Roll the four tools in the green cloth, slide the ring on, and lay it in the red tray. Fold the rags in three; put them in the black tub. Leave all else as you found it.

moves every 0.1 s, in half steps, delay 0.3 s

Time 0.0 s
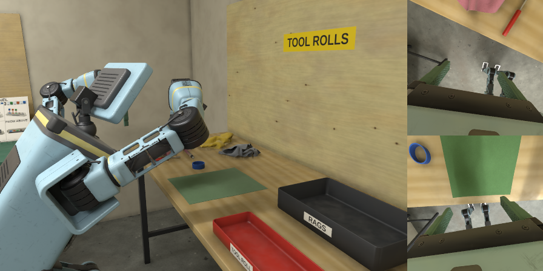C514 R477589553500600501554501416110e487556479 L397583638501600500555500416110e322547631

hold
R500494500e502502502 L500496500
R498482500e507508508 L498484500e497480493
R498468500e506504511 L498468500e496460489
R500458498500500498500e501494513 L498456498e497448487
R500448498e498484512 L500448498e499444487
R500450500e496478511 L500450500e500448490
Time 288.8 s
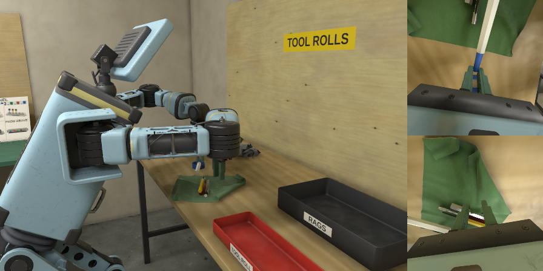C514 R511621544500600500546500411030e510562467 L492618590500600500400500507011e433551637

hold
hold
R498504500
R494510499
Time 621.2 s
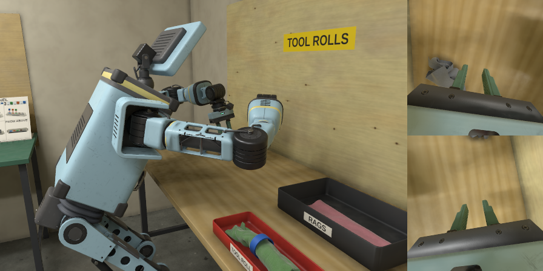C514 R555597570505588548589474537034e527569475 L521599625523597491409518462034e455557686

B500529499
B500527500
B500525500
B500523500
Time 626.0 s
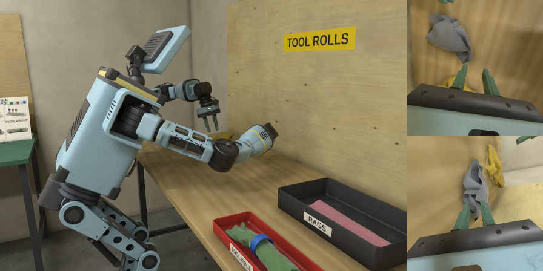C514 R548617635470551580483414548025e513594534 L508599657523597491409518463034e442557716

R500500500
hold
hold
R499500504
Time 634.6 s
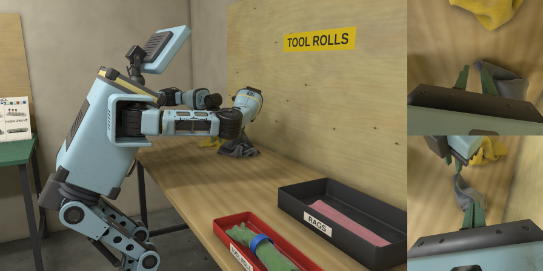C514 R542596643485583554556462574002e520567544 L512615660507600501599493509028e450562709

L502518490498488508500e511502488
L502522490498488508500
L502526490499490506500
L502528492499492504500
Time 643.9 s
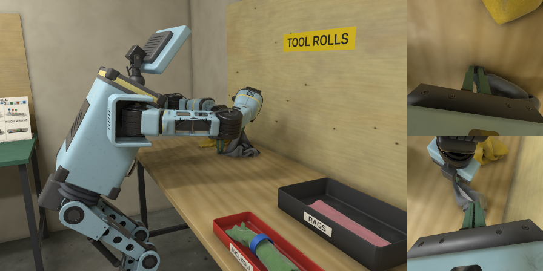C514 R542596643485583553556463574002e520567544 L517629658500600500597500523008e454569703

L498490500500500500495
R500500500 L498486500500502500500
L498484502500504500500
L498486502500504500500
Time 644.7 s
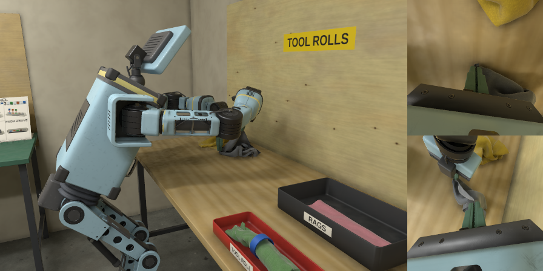C514 R542596643485583553556462574002e520567544 L516625659500600500598500520002e454567704

R500500500 L502496500500508500500
R500498498500502500500 L502492502500516500500
R501494496500504502500 L502486502500520500500
R501492496500506502500 L502482502500524500500
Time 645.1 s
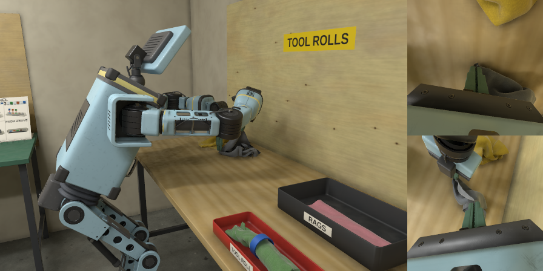C514 R542596643485583553556462574002e520567544 L516625659500600500598500518002e454567704

R501492496 L501478504500528500500
R501492494500504502500 L501476504500530500500
R501490494500506502500 L501474504500530500500
R501490494500506502500 L503474505500530500500
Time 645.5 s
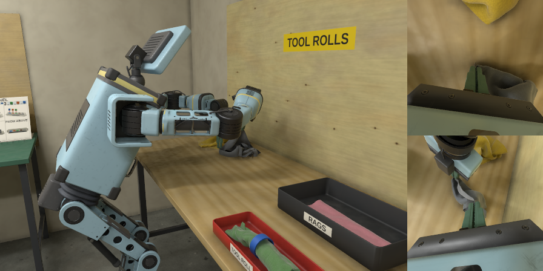C514 R543595642486583554558463573002e520567543 L516621659500600500600500500002e454565704

R503490495500506502500 L503474505500530500500e502480498
R504490493500506502500 L503476505500530500500
R502490492500506502500 L503474507502530500500
R502490492502506502500 L505474507502530498500
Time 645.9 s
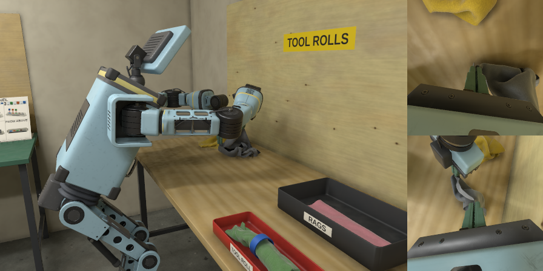C514 R543593641487583554562464570002e520566542 L517615660500600500597500478002e454562705

R502488492502506502500 L507472508502532498500
R504488491501508504500 L507472508502532498500
R504486491501508504500 L507470508503534496500
R502486490501506504500 L506470509505536495500
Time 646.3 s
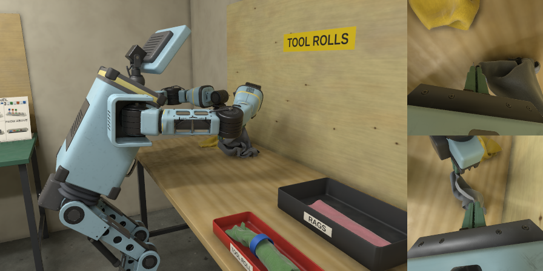C514 R543590639488583555565465567002e520565540 L518609662501600501590500455002e454559705

R502484490502506502500 L506470509505536495500
R502484490502508502500 L507470508505534495500
R502484490501508504500 L509470508505534495500e493478505
R502486490503508505500 L509472508505536495500
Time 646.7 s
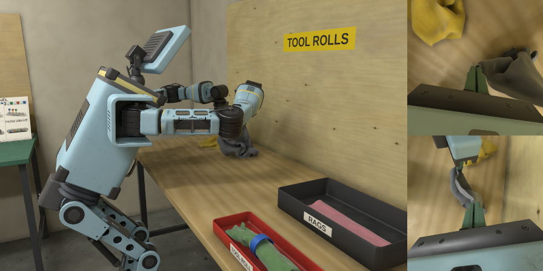C514 R544587637489582556570466563002e521564538 L519603663505600504575499434002e453556705

R504486491504508503500 L509472508505536495500
R504486491502506502500 L509472506505534495500
R502486490501506504500 L507472506505532495500
R502488490501508504500 L507472506505532495500
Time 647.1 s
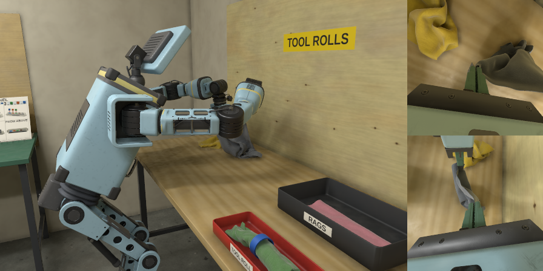C514 R545584635491581559574467558002e521564535 L521597665510599505555499416002e452552705

R502486490502508502500 L509472504508534493500
R502484490502506502500 L511472504508534493500
R502484490504506503500 L511472504508534493500
R504484493504506503500 L511472506508534491500
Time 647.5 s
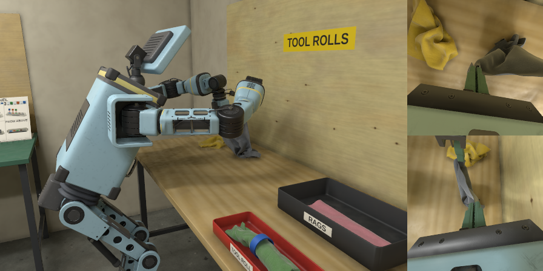C514 R545581633492580560578468554002e521563533 L522590666516599507532501405002e452550706

R504486493502506502500 L509474504508534491500e491484506
R502486492502506502500 L507478504508530491500e493484505
R501490494502506502500e500490490 L505484503508526493500e494490507
R501494496502504502500 L506490501505522495500
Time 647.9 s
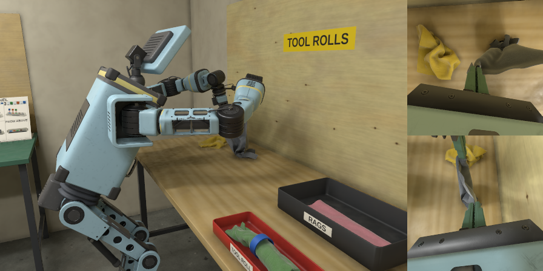C514 R546578631493579561581468550002e520562531 L525585667523597508507506400002e450547707

L504494501503512496500
L500500500502504498500
R500500500500502500500
R500500500
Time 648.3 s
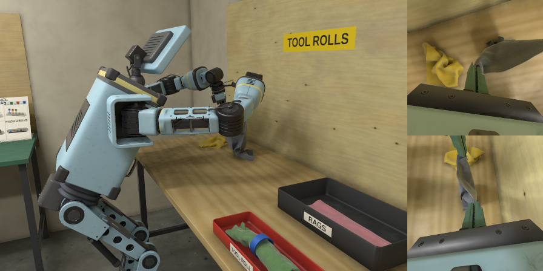C514 R546576630494578562583469547002e520560529 L526582668528596508493510401002e449546708

hold
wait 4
R500496500 L502494500501508496500
R502492500502500500500 L504488501504518493500
R502484498502502500500 L504480503504524491500
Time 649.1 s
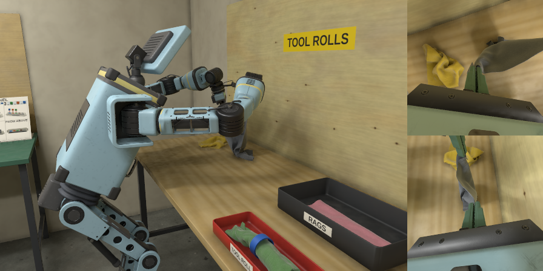C514 R546576630494578562583469546002e520560529 L526582667528596508492511401002e449546708

R501478496502502500500 L506472501504528489500
R501472494502502500500 L507466504505532487500
R503470495502502500500 L507462504505532487500
R503468495502504500500 L507458504503532486500
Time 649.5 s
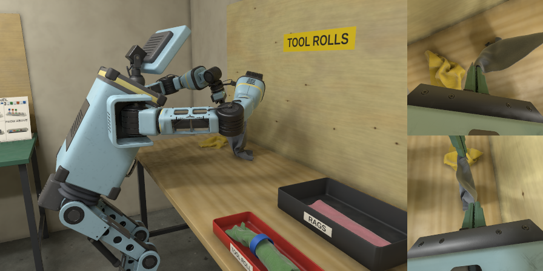C514 R546574630495577563583469545002e520559529 L526579668535594506479514403002e447545710

R503468495 L508458502503534486500
R503468495502502500500 L507460504503534486500e483490513
R503470495502502498500 L506464501502532488500
R503472495502504498500 L506466501500530488500
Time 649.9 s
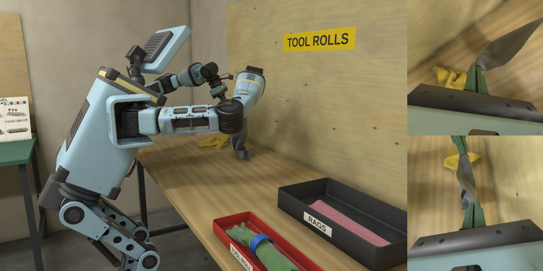C514 R547567628496576564584468543002e520557529 L528570668545590499458520411002e444544713

R504472493 L505468503499530487500
R503470495502502500500 L505466503497532487500
R503470495502504500500 L506464501497536487500
R503472495502504500500 L506466501495536487500
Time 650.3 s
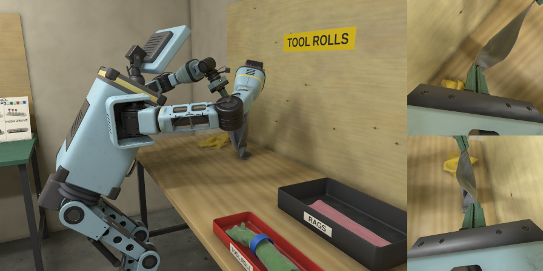C514 R547561627497575566585467541002e520554528 L529563669551585488440526424002e441544715

R504470493 L504468501495534487500
R503472495502502498500e498480498 L504470501494532489500
R503474495 L504472501496530489500
R503478495500502500500 L502476500496524491500
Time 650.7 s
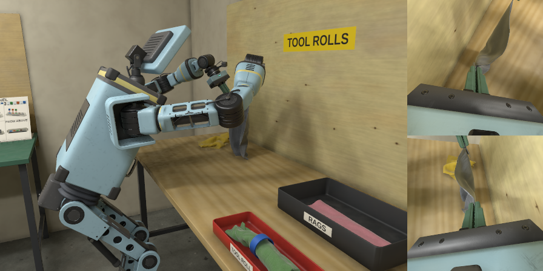C514 R548554626499574567586467539002e520551529 L530555669554579472425530441002e439546717

R503482495500502500500 L502480500497520495500
R503484496 L500482500498514498500
R503488495 L500484498500510500500
R501490494 L500488500500508500500
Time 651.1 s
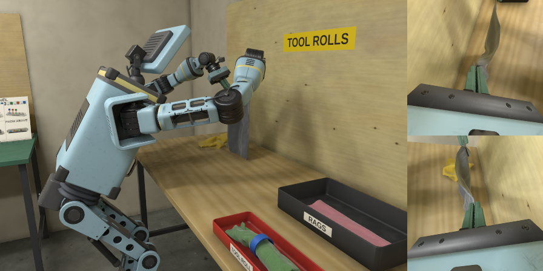C514 R549549625500574567586466538002e519548528 L531549669553574458417534456002e440547717

R501492496 L500490500
L500496500500502500500
L500498500
hold
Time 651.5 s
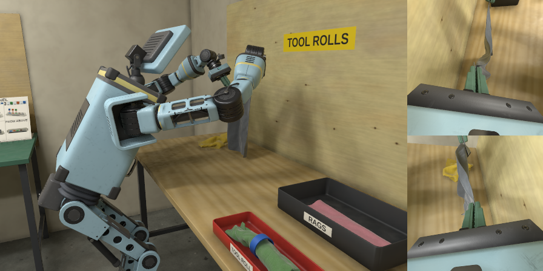C514 R549546624500574567586466537002e519547528 L531546669550574454414534462002e441546716

hold
hold
hold
hold
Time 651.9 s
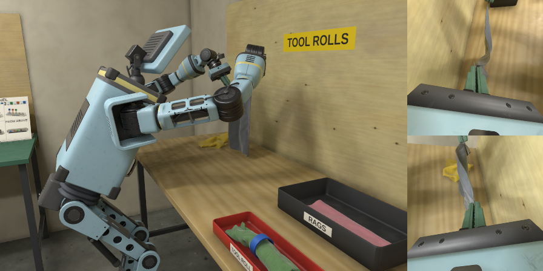C514 R549546624500574567586466537002e519547528 L531546669549574454414534462002e442546715

hold
hold
hold
hold
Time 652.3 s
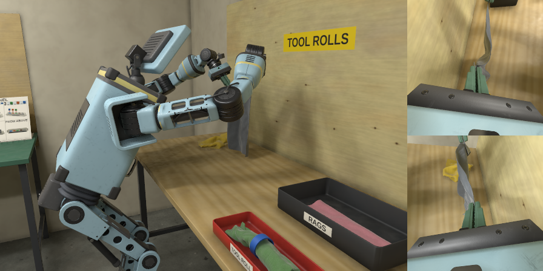C514 R549546624500574567586466537002e519547528 L531546669549574454414534462002e442546715

hold
hold
hold
hold
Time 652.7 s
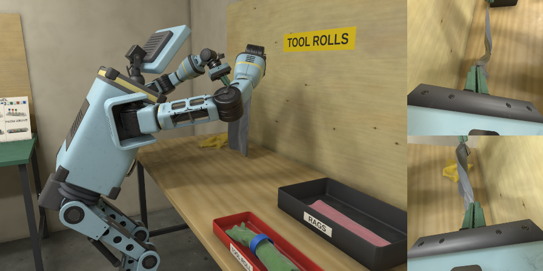C514 R549546624500574567586466537002e519547528 L531546669549574454414534462002e442546715

hold
hold
hold
hold
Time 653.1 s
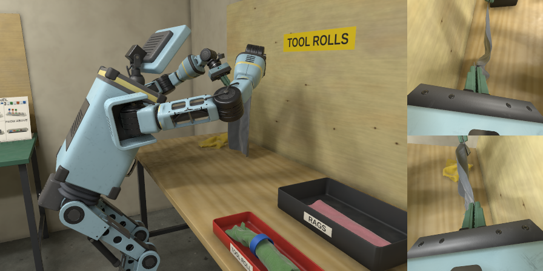C514 R549546624500574567586466537002e519547528 L531546669549574454414534462002e442546715

hold
hold
hold
hold
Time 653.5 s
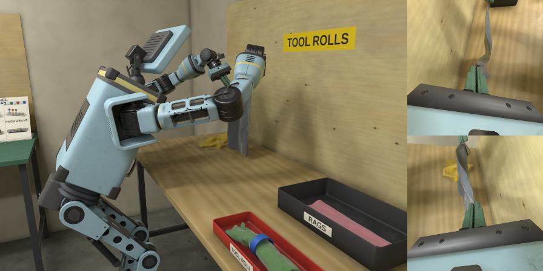C514 R549546624500574567586466537002e519547528 L531546669549574454414534462002e441546715

hold
hold
hold
hold
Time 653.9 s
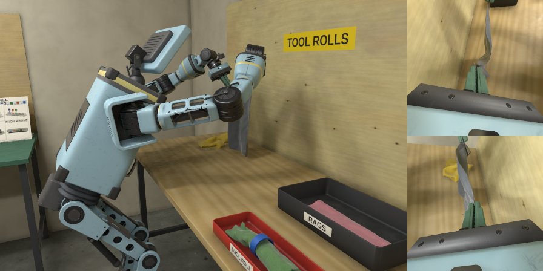C514 R549546624500574567586466537002e519547528 L531546669549574454414534462002e441546715

hold
hold
hold
hold
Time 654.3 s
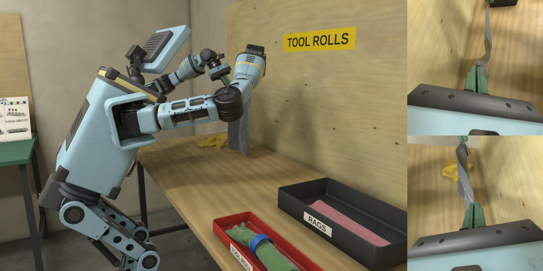C514 R549546624500574567586466537002e519547528 L531546669549574454414534462002e441546715

hold
hold
hold
hold
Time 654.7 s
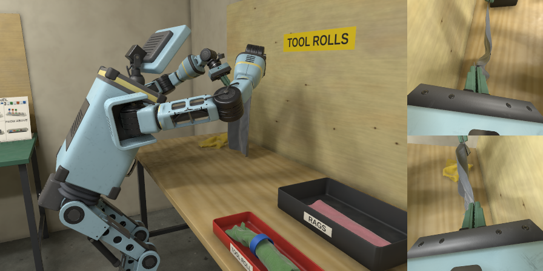C514 R549546624500574567586466537002e519547528 L531546669549574454414534462002e441546715

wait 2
R500500498 L500500502
R503500496 L497500504
R503500495 L497500505
R504500493 L496500507
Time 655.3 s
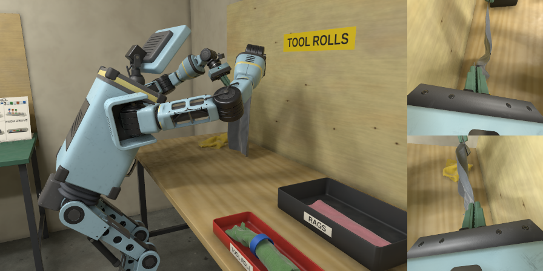C514 R549546624500574567586466537002e519547528 L531546669549574454414534462002e441546715

R504500491 L496500509
R504500491 L496500509
R504500493 L496500507
R501500494 L499500506
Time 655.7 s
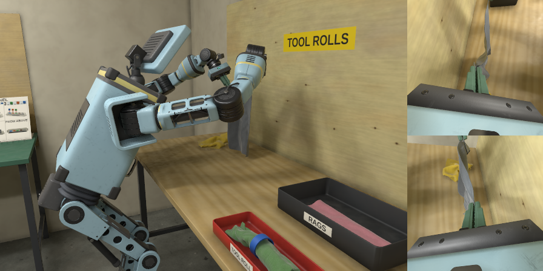C514 R550546622500574567586466537002e519547527 L530546671549574454414534462002e441546716

hold
hold
R500500500 L500500500
hold
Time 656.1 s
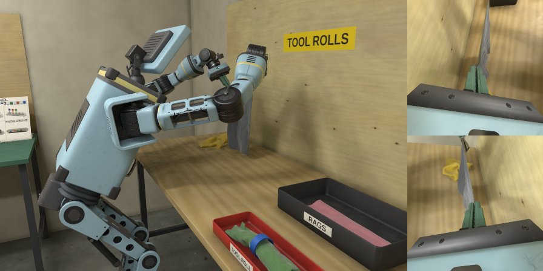C514 R550546621500574567586466537002e519547527 L530546672549574454414534462002e440547717

hold
hold
hold
hold
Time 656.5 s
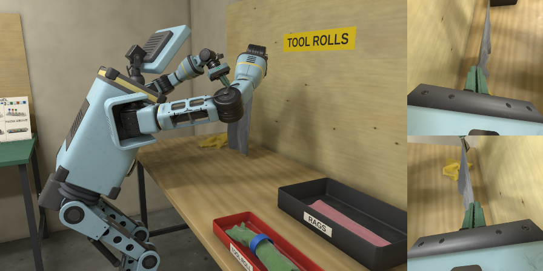C514 R550546621500574567586466537002e519547527 L530546672549574454414534462002e440547717

hold
R513500505500502498500 L511500506502500500500
R526502512499502496500 L524500511504500499500
R539504516499502496500 L536500516505500497500
R545504520499502494500 L543502519505500495500
